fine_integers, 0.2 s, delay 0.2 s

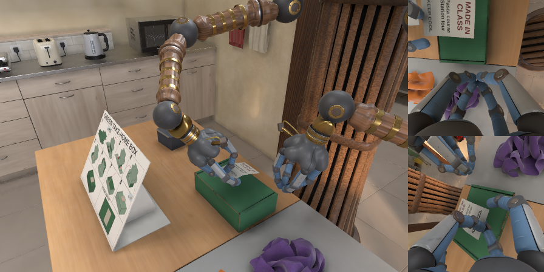R 613 3 962, -55 42 -72, 57 -44 -69, 0, tips 0 15 152, 47 0 178, 0 14 180, -132 0 166. L 527 140 946, 19 -24 -95, -77 -64 1, 6, tips 0 15 177, 11 -2 178, -3 -11 178, -13 3 178. Base. Camera 1117 470 1487, -55 -67 -50, -77 64 -1
61262,256,96218,-21689,-10692,4341,0,0,1471,15230,4746,-46,17836,-18,1450,18005,-13208,21,16618,52712,14026,94602,26878,-12637,4143,589,0,1450,17696,1059,-164,17803,-303,-1099,17789,-1256,339,17792,0,0,0

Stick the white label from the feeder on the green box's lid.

61331,290,95205,-21847,-11023,3947,0,0,1428,15289,4754,-45,17831,-57,725,17627,-13248,21,16576,52526,12304,94432,26867,-12650,4315,0,0,1373,17601,779,-324,17663,-264,-805,17588,-951,320,17622,-11,-3,2
